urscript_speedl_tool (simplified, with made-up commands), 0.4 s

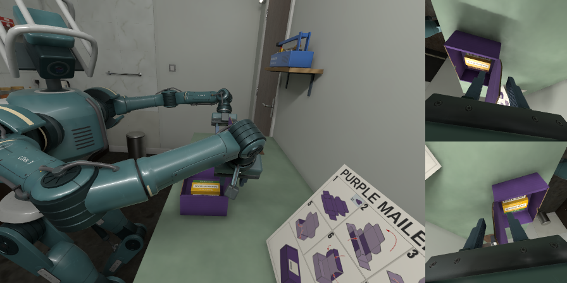R 70 302 477, -1 83 56, -100 -2 1, 44. L 63 301 799, 1 83 -56, 100 2 4, 44. Base. Camera 469, 2 36 93, 100 -5 0

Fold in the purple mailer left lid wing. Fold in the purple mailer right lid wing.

right: speedl(in_tool([-0.003, 0.002, 0.000, 0.00, 0.00, 0.00]), a=5)
right: rq_move(153)
left: speedl(in_tool([0.000, -0.002, -0.002, 0.00, 0.00, 0.00]), a=5)
left: rq_move(154)
set_base([0.000, 0.000, 0.000])
